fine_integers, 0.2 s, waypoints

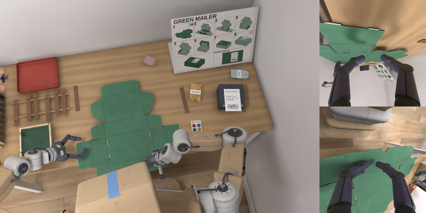R 251 -56 27, 4 49 -87, -1 87 49, 14, tips 0 -15 146, 0 15 147. L 391 219 60, 31 -68 -67, 94 34 9, 37, tips 0 28 146, 0 -27 146. Base. Camera 9 -77 1438, 34 -7 -94, -18 -98 0
25144,-5612,2724,-20,29962,7818,1358,0,-1546,14614,0,1472,14669,39117,21876,5966,13940,19030,-5162,3749,0,2753,14573,0,-2656,14611,0,0,0

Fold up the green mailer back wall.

25138,-5527,1713,-16,29929,7867,1383,0,-1518,14658,0,1511,14646,40702,21311,5946,11720,20572,-6993,3940,0,2823,14588,0,-2828,14636,2,5,1
